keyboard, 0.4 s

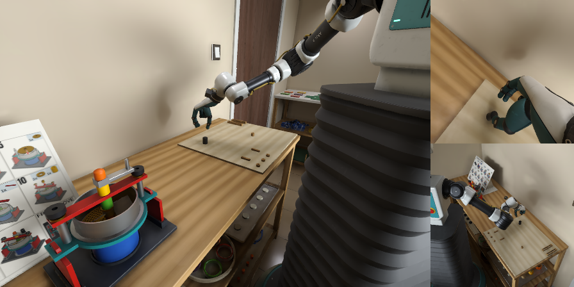R -54 316 894, 0 100 0, -86 0 50, 39, tips 14 20 124, 24 74 125, 7 74 126, -10 40 66, -21 39 60. Base. Camera 425, 1 41 91, 100 -2 0

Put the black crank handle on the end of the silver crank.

> d9 f26 w16 e3 x1
